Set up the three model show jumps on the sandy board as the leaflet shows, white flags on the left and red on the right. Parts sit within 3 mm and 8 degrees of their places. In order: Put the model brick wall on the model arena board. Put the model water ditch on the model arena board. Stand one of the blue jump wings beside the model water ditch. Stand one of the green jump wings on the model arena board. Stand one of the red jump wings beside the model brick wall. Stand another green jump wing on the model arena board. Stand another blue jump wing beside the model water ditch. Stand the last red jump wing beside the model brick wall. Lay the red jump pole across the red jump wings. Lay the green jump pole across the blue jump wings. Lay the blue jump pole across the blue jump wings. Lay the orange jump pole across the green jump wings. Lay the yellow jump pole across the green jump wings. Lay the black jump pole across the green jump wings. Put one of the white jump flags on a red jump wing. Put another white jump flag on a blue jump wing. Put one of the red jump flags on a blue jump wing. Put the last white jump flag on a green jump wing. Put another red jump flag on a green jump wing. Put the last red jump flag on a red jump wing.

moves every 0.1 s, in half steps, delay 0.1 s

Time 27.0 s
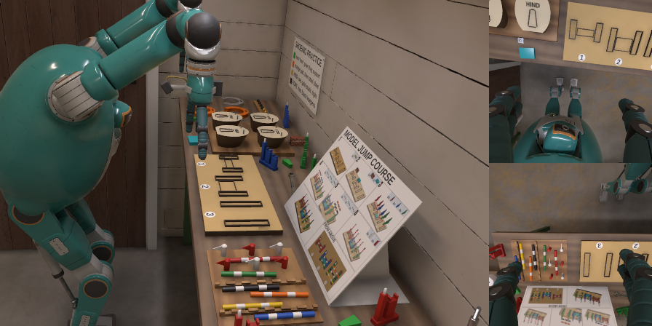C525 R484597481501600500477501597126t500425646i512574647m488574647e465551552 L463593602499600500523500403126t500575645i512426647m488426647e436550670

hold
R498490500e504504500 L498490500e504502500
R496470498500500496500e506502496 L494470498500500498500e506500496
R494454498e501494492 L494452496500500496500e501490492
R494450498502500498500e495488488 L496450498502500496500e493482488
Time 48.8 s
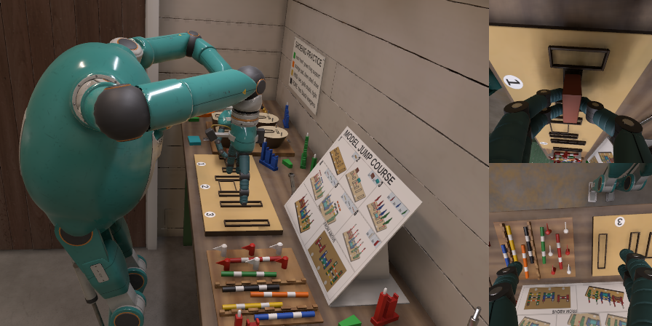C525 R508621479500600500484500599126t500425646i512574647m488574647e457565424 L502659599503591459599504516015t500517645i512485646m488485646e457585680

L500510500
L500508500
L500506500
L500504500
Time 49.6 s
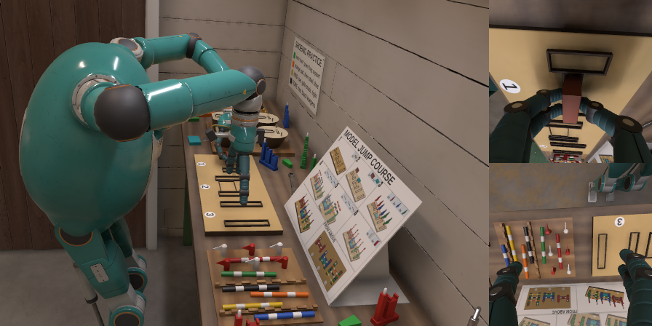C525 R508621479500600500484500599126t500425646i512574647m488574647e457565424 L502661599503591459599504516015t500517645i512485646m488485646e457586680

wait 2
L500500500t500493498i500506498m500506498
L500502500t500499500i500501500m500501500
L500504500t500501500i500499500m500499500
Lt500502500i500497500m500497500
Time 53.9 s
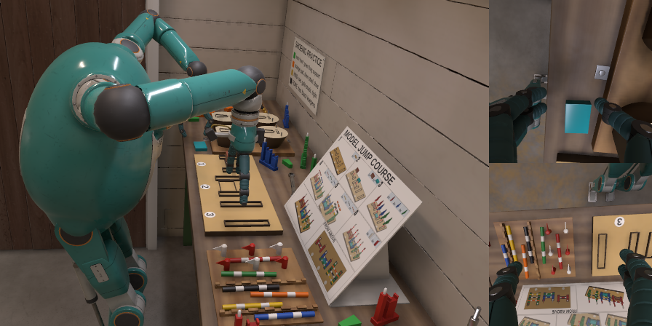C525 R508621479500600500484500599126t500425646i512574647m488574647e457565424 L466661649500600500597500524069t500544645i512458647m488458647e415571693

L501506445
L502510453
L502512469
L502508484
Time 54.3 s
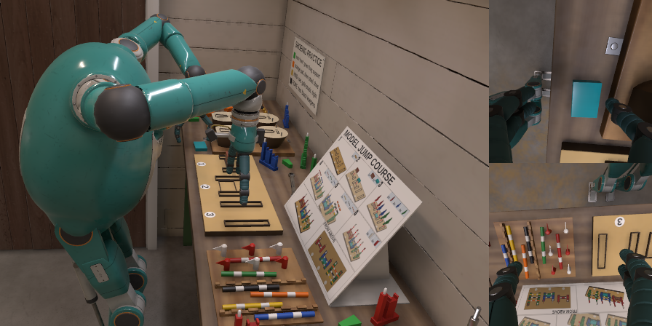C525 R508621479500600500484500599126t500425646i512574647m488574647e457565424 L467663638500600500597500524095t500557645i512444647m488445647e424574693

hold
hold
L500506500
L500514500
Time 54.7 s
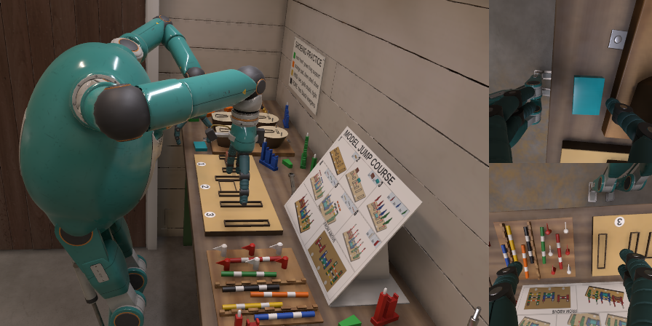C525 R508621479500600500484500599126t500425646i512574647m488574647e457565424 L467664637500600500597500524096t500557645i512444647m488445647e426575692

L500518500
L500516500
L500512500
L500508500
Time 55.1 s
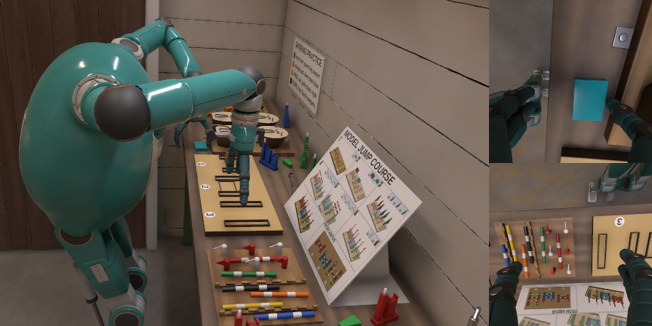C525 R508621479500600500484500599126t500425646i512574647m488574647e457565424 L467667637500600500597500524095t500557645i512444647m488445647e428577692

L500506502
hold
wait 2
L502500500t500492500i500505500m500505500
hold
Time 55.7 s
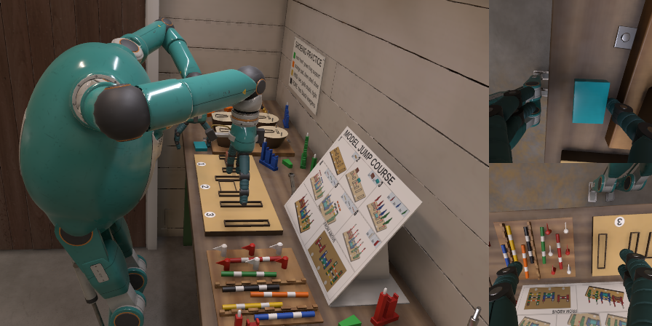C525 R508621479500600500484500599126t500425646i512574647m488574647e457565424 L467668637500600500597500524095t500557645i512444647m488445647e428577692

L504500499t500494500i500505500
Li500505500m500505500
L502500502i500505500m500505500
L502500502i500505500m500505500
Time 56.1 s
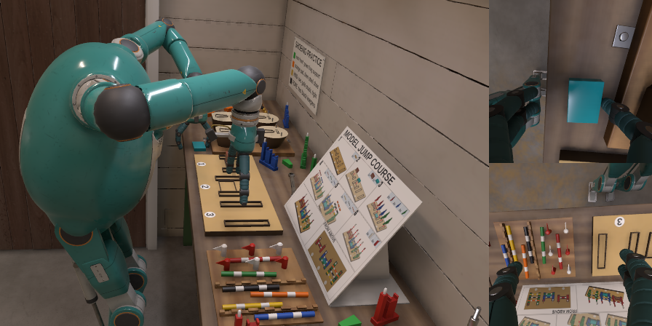C525 R508621479500600500484500599126t500425646i512574647m488574647e457565424 L467668637500600500597500524083t500550645i512449647m488450647e428578692

Lt500498500i500505500m500505500
L502500500t500497500i500505500m500505500
L502500500t500496500i500505500m500505500
L502500500i500505500m500505500
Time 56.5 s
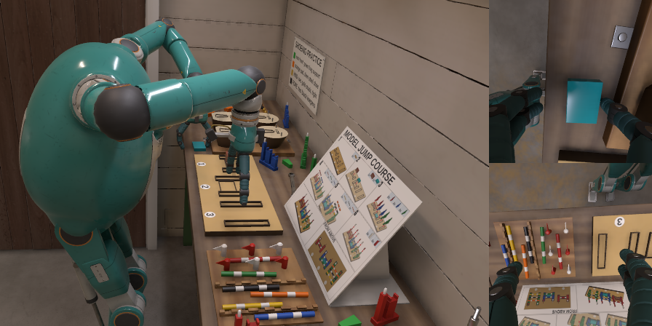C525 R508621479500600500484500599126t500425646i512574647m488574647e457565424 L468668637500600500597500524076t500549645i512455647m488455647e428578692

L502500500t500497500i500505500m500505500
L504500501t500497500i500505500m500505500
Lt500495500i500505500m500505500
L502500500t500495500i500505500m500505500
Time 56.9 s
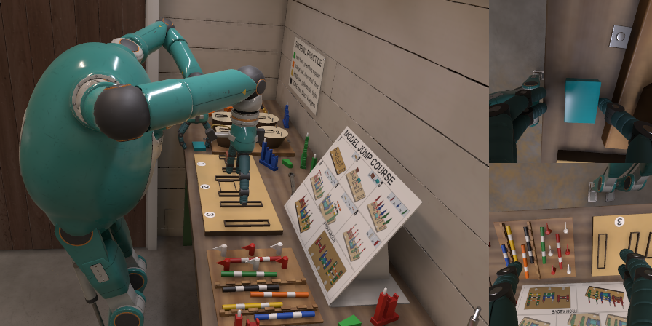C525 R508621479500600500484500599126t500425646i512574647m488574647e457565424 L468668638500600500597500524067t500545645i512461647m488461647e429578692

Lt500495500i500505500m500505500
Lt500495500i500505500m500505500
Lt500495500i500505500m500505500
Lt500495500i500505500m500505500
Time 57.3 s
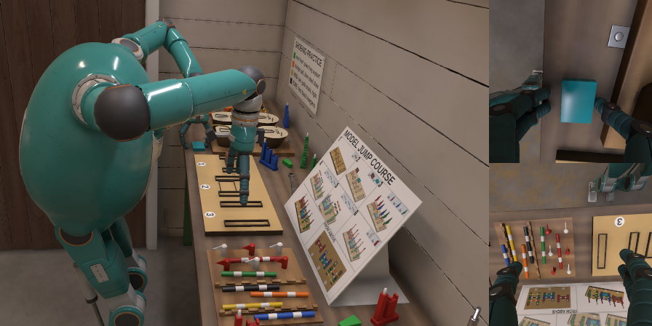C525 R508621479500600500484500599126t500425646i512574647m488574647e457565424 L469668638500600500597500524056t500540645i512466647m488466647e429578692

Lt500495500i500505500m500505500
Lt500495500i500505500m500505500
Lt500495500i500505500m500505500
Lt500495500i500505500m500505500
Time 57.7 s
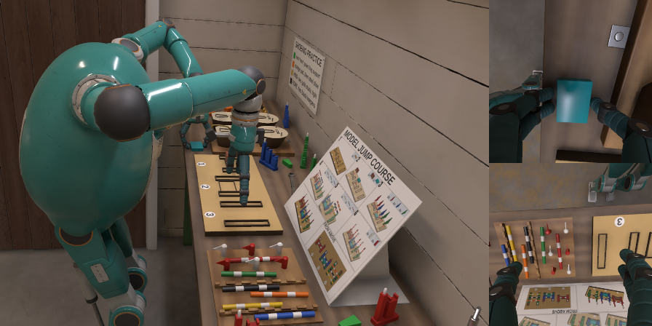C525 R508621479500600500484500599126t500425646i512574647m488574647e457565424 L469668638500600500597500524045t500534645i512471647m488472647e429578692

Lt500499500i500505500m500502500
L500484498t500498499i500502499m500502499
L501458496t500492498i500505498m500506498
L514446470t500486497i500508498m500509498
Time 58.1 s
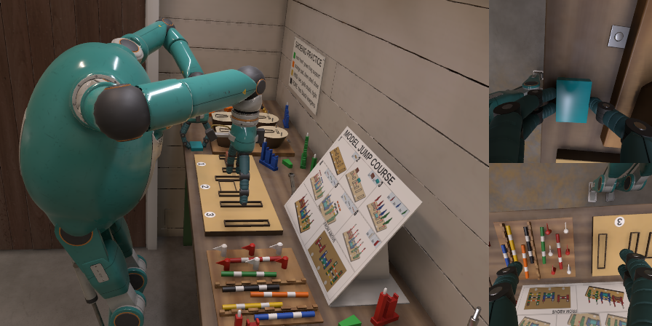C525 R508621479500600500484500599126t500425646i512574647m488574647e457565424 L469667637500600500597500524042t500533646i512474647m488474647e428577692

L530454427t500485497i500509498m500510498
L540470394500502502500i500510498e623516457
L542486377500504502500m500511497e641522436
L535496370i500511497m500512497e640526418
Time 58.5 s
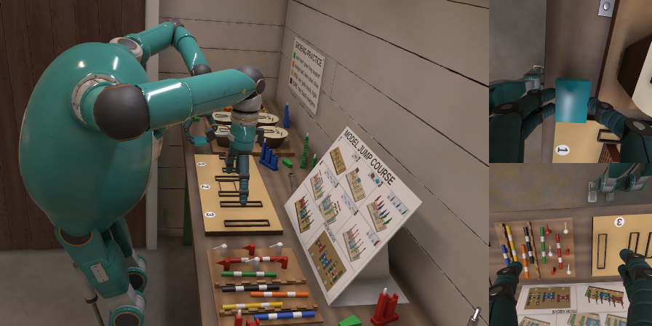C525 R508621479500600500484500599126t500425646i512574647m488574647e457565424 L474657623500600500597500523039t500530645i512474647m488474647e443577687

L524498367500502500500e628528404
L520498368500504500500e615524393
L526496367e597518384
L539500372498504500500e581516382
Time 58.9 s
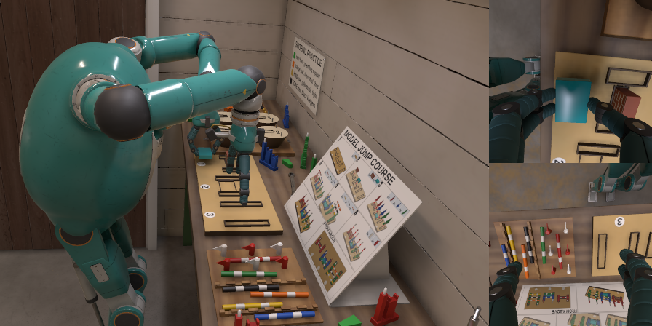C525 R508621479500600500484500599126t500425646i512574647m488574647e457565424 L481656594500600501598500521039t500530645i512474646m488474647e471582666

L558498379e563510384
L566502394
L570502408500504498500
L559512431
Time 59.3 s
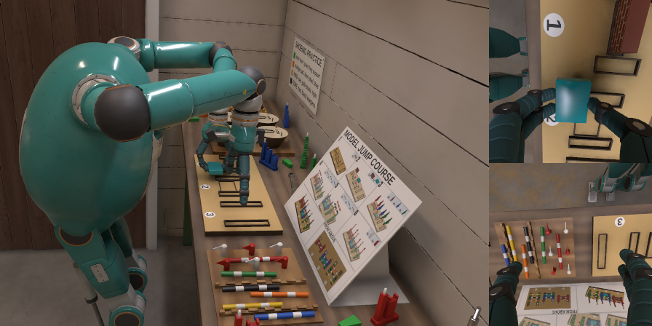C525 R508621479500600500484500599126t500425646i512574647m488574647e457565424 L492656568499600501598501519039t500530645i512474646m488474647e486585641

L537522459
L516522484
L506512497
hold
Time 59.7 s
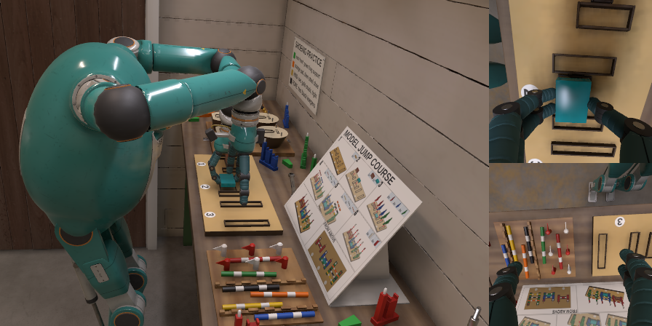C525 R508621479500600500484500599126t500425646i512574647m488574647e457565424 L501660557500600501598500517039t500530645i512474646m488474647e489589629

hold
L500500500
L500500500498500500500
L502500500
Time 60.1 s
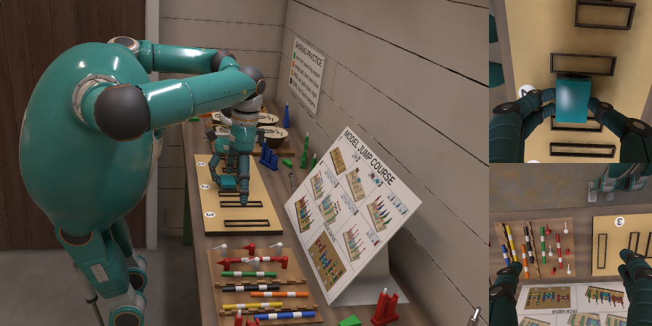C525 R508621479500600500484500599126t500425646i512574647m488574647e457565424 L501660557500600501598500517039t500530645i512474646m488474647e489589630

L502502500498500498500
L502506498
L500508500
L500510500
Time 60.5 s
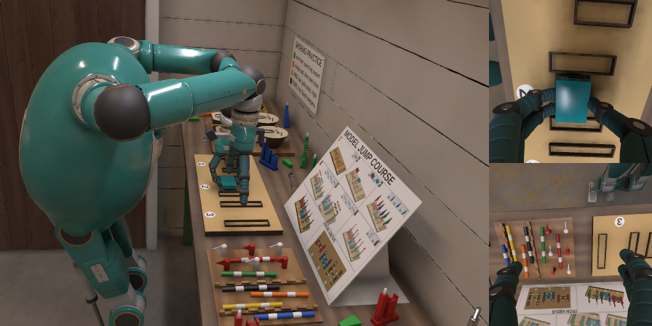C525 R508621479500600500484500599126t500425646i512574647m488574647e457565424 L502661557501600499598499517039t500530645i512474646m488474647e489589630

L500510500
L500508500
L500506500
hold
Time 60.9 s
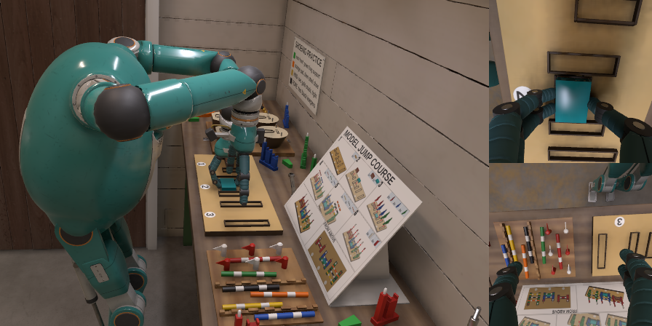C525 R508621479500600500484500599126t500425646i512574647m488574647e457565424 L502663557501600499598499517039t500530645i512474646m488474647e489591630

hold
Lt500490498i500508499m500508498
Lt500497499i500503499m500503499
Lt500501500i500499500m500499500
Lt500502500i500498500m500498500
Lt500503500i500496500m500497500
Lt500504500i500496500m500496500
Lt500508500i500488500m500488500
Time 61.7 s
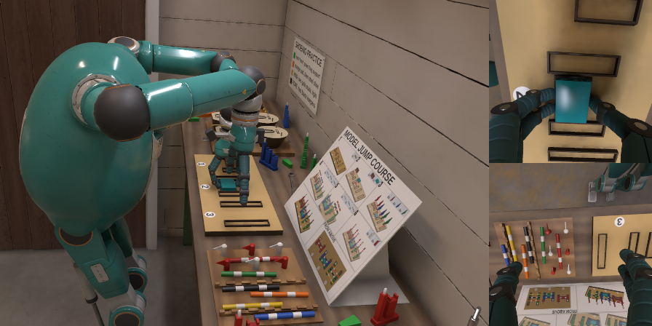C525 R508621479500600500484500599126t500425646i512574647m488574647e457565424 L502663557501600499598499517044t500534645i512472646m488472647e489591630

Lt500505500i500487500m500487500
Li500487500m500487500
Li500491500m500491499
L500498500
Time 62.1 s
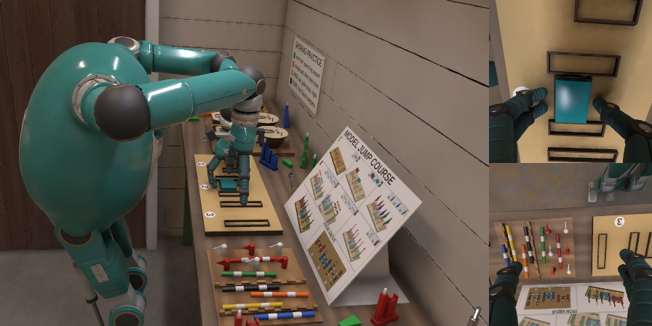C525 R508621479500600500484500599126t500425646i512574647m488574647e457565424 L502663557501600499598499517062t500539645i512460646m488460647e489591630

L500482500m500499500
L500462500i500501500m500504500
L500446500i500505501m500505501
L500438500i500505500
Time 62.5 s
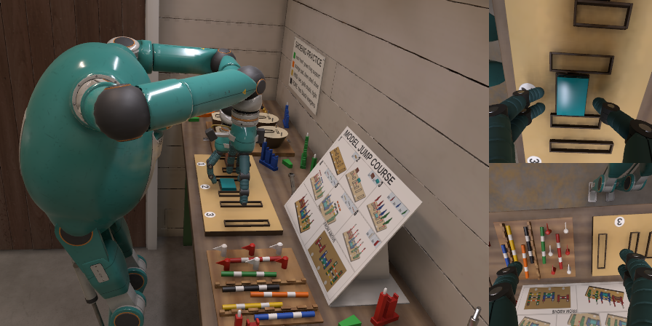C525 R508621479500600500484500599126t500425646i512574647m488574647e457565424 L502658557501600499598499517064t500539645i512457646m488459646e489588630

L500444500i500504500m500503500
L500458500
L500478500m500501500
L500492500
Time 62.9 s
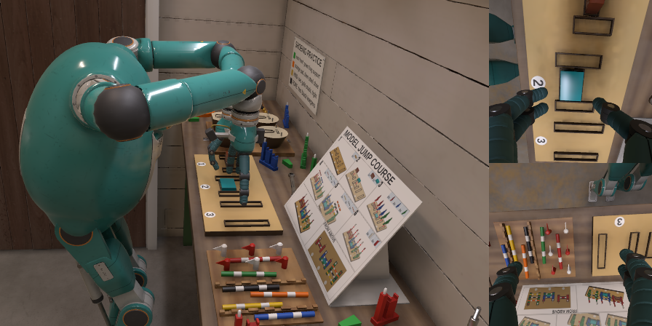C525 R508621479500600500484500599126t500425646i512574647m488574647e457565424 L502647557501600499598499517060t500539645i512462646m488462646e489582631

hold
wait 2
B502503500
B506509500
B510516500
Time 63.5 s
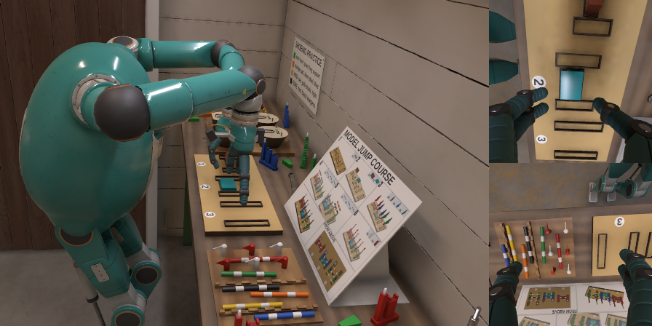C525 R508621479500600500484500599126t500425646i512574647m488574647e457565425 L502646557501600499598499517060t500539645i512462646m488462647e489581632

B514522500
B518527500
B520531500
B521533500
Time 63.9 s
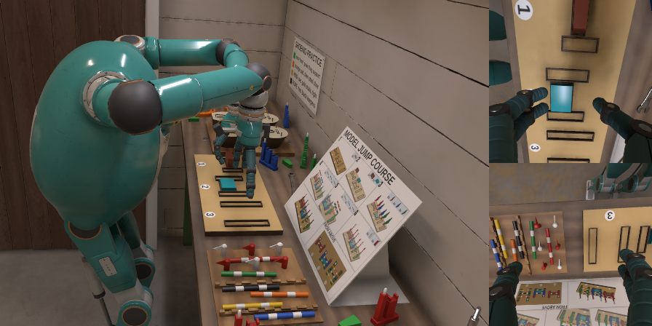C525 R513621489500600500484500599126t500425646i512574647m488574647e461565435 L506647567501600499598499517060t500539645i512462646m488462647e493581641

B522534499
B521533499
B520531500
B518528500
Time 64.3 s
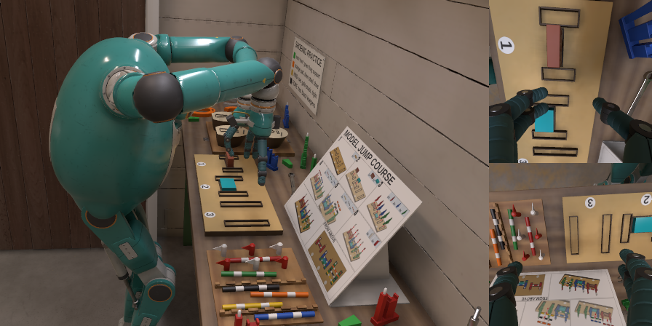C525 R520621506500600500484500599126t500425646i512574647m488574647e468565451 L513647584501600499598499517060t500539645i512462646m488462647e500581657

B516524500
B513519500
B508513500
B504507500
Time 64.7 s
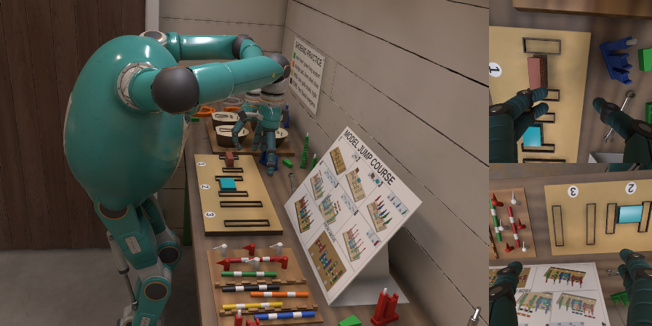C525 R525621518500600500484500599126t500425646i512574647m488574647e473565463 L519647596501600499598499517060t500539645i512462646m488462647e506581669

hold
hold
hold
hold
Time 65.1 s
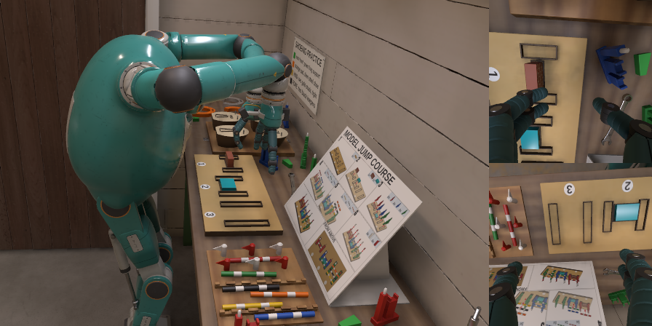C525 R525621519500600500484500599126t500425646i512574647m488574647e474565465 L519647597501600499598499517060t500539645i512462646m488462647e506581671

hold
L506484517500496500500t500505500i500495500m500495500
L513468539500492498500t500514500i500487500m500486500
L522460570500484498500t500516500i500484500m500483500
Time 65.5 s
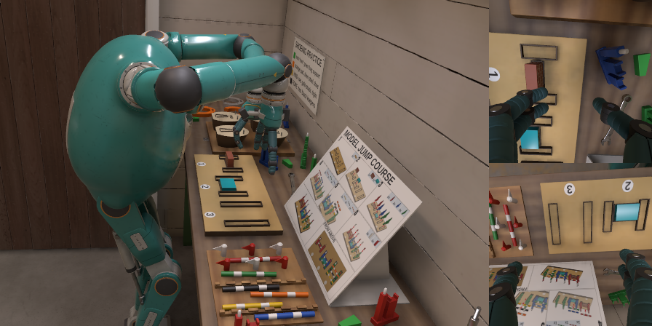C525 R526621519500600500484500599126t500425646i512574647m488574647e474565465 L520645599501600499598499518061t500540645i512461646m488462647e506581673

L529458593500478498500i500487500
L533458605499472496500
L535460608499470494500
L535462608499468496500t500501500
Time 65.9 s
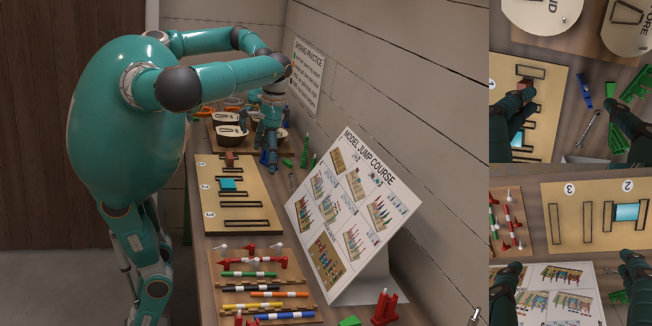C525 R526621519500600500484500599126t500425646i512574647m488574647e474565465 L526636618504600499594497534092t500555646i512446647m488446647e500575689

L535464608499466496500
L535464608499464494500
L535462608499462494500
L535464606497462494500
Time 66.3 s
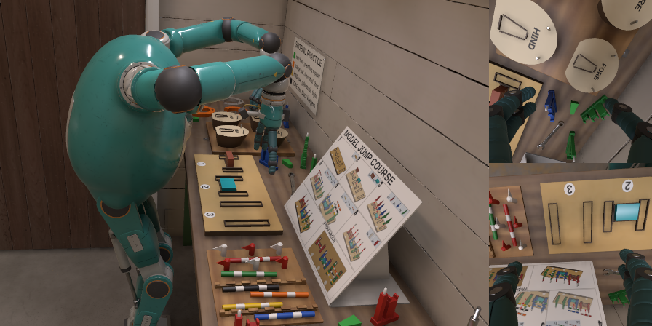C525 R526621519500600500484500599126t500425646i512574647m488574647e474565465 L534628642508600499582494557093t500556646i512445647m488445647e489571705

L535464606497462494500
L535462606497462494500e456482534
L535462606497464494500e459482528
L535462606495464495500
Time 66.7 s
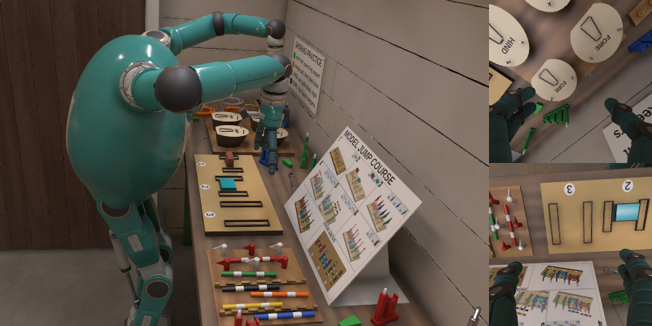C525 R526621519500600500484500599126t500425646i512574647m488574647e474565465 L541620666512599500562493579093t500556646i512445647m488445647e478568715

L535462606495464495500
L535464608495466495500
L535464608497466494500
L537462608497468494500
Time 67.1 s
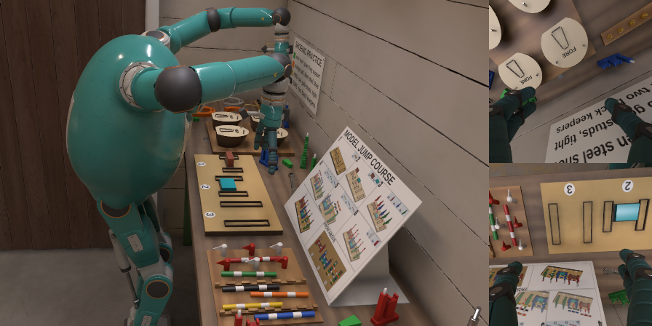C525 R526621519500600500484500599126t500425646i512574647m488574647e474565465 L549611689516599499538495592093t500556646i512445647m488445647e472566719

L537464608495472495500
L536474612495474495500
L535490604497478496500
L523532563500486498500
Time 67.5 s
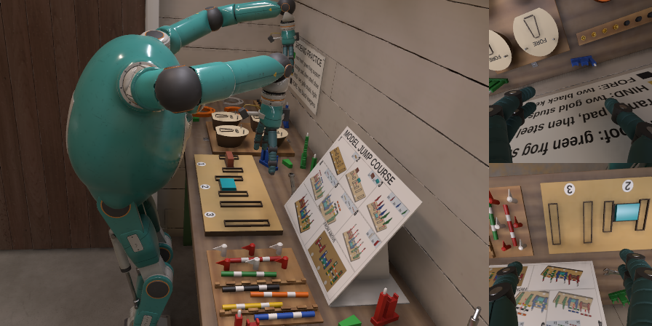C525 R526621519500600500484500599126t500425646i512574647m488574647e474565465 L557604714519598499516498599093t500556646i512445647m488445647e473566718

L509572521
L500572502
L498548498
L500524498
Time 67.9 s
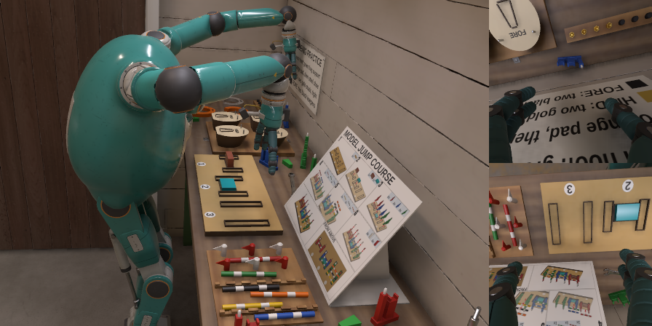C525 R526621519500600500484500599126t500425646i512574647m488574647e474565465 L559615722520598500510498599093t500556646i512445647m488445647e474571718

hold
hold
hold
L498522500
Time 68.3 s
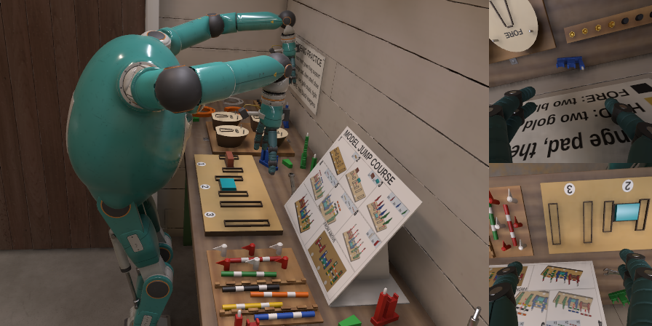C525 R526621519500600500484500599126t500425646i512574647m488574647e474565465 L559618722520598501510497599093t500556646i512445647m488445647e474572719

L496546501
L494564501
L494574501
L494580501e489522510
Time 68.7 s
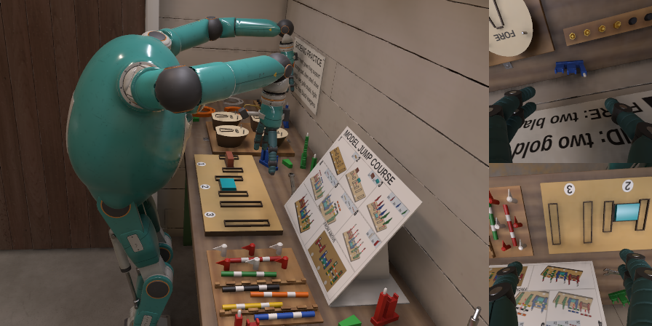C525 R526621519500600500484500599126t500425646i512574647m488574647e474565465 L558629722520598501510497599093t500556646i512445647m488445647e472575721

L496580501
L498580500
L500580498
L500576500
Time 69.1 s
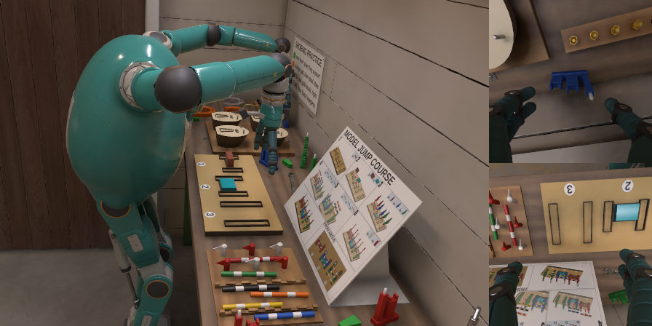C525 R526621519500600500484500599126t500425646i512574647m488574647e474565465 L558647722520598501510497599093t500556646i512445647m488445647e471581722

L500568500
L500554500
L500536500500500498500
L500518500
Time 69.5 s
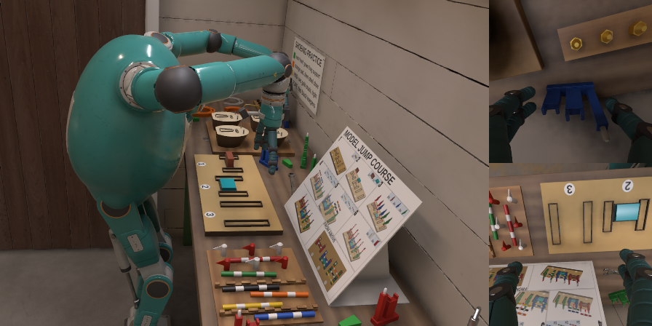C525 R526621519500600500484500599126t500425646i512574647m488574647e474565465 L558660722520598501510497599093t500556646i512445647m488445647e472588722

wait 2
Lt500495500i500504500m500504500
Lt500488500i500512500m500512500
Lt500488500i500512500
Li500512500m500512500
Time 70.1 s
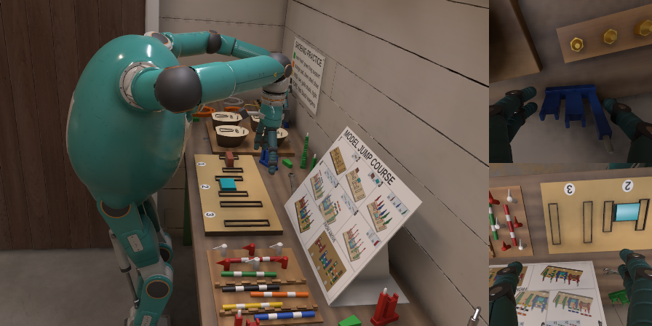C525 R526621519500600500484500599126t500425646i512574647m488574647e474565465 L558661722521598501510497599086t500551646i512449647m488449647e472589722

Lt500496500i500505500m500501500
Lt500508500i500505500m500499500
Lt500501500m500504500
Lt500494500i500507500m500510500
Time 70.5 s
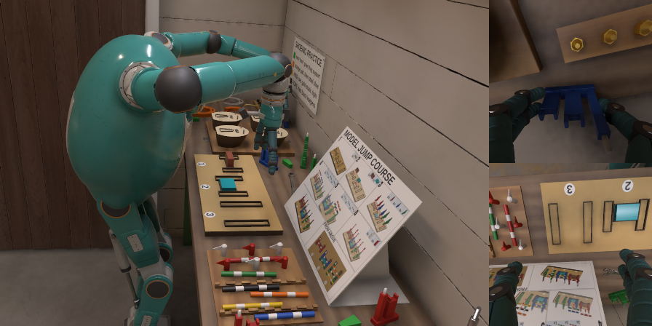C525 R526621519500600500484500599126t500425646i512574647m488574647e474565465 L558661722521598501510497599073t500546646i512459647m488454647e472589722

L500496500t500483499i500513499m500517499
L500472500500502500500i500512498
L499444496500504500500t500484498i500510498m500518498
L494416483500510502500t500484498i500507499m500520498
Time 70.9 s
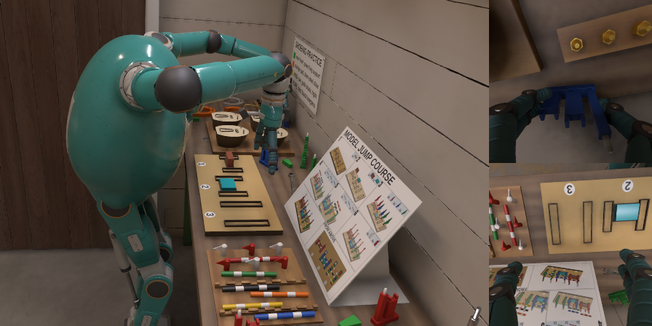C525 R526621519500600500484500599126t500425646i512574647m488574647e474565465 L558659722521598500511497599065t500545646i512470646m488456647e472588722

L485400464501518504500m500521497
L475410435503522504500m500520498
L465438408502524502500t500487499i500499500m500518498
L459466393500526502500t500489499m500517498
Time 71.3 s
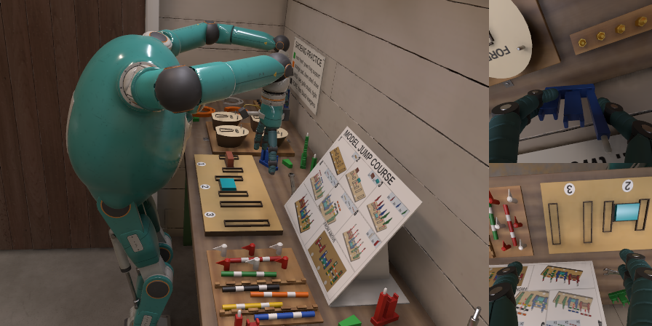C525 R526621519500600500484500599126t500425646i512574647m488574647e474565465 L555640714519598499522497597061t500544646i512476645m488456647e469579723

L456486387501526504500t500491499i500497500m500516498
L454498385501528504500i500497501m500515499
L454500383501530504500e511490492
L452500386499532504500t500489499i500499500m500518498e517490490
